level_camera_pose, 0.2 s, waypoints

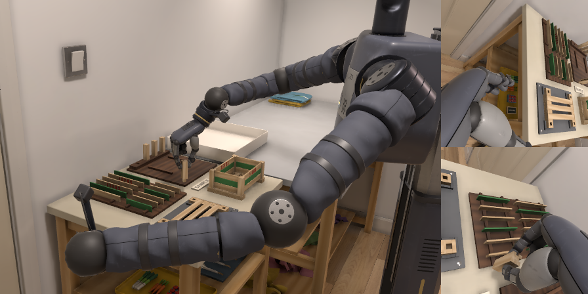R -89 512 1255, -1 100 0, -92 -1 -40, 4, tips 15 32 124, 16 58 125, 7 45 63, -10 42 56, -22 42 51. L -163 497 812, 59 26 77, 77 -49 -42, 96, tips 15 12 123, 21 -106 124, 4 -106 125, -13 -107 122, -28 -104 102. Camera 609, 1 34 94, 100 -4 0
R478628564499600500408499460004t500500500i500500500m500500500r500500500l500500500 L459624453559526577577451458096t500500500i500500500m500500500r500500500l500500500

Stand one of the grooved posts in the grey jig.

R488628554500600500420500440000t501509498i501492497l501499501
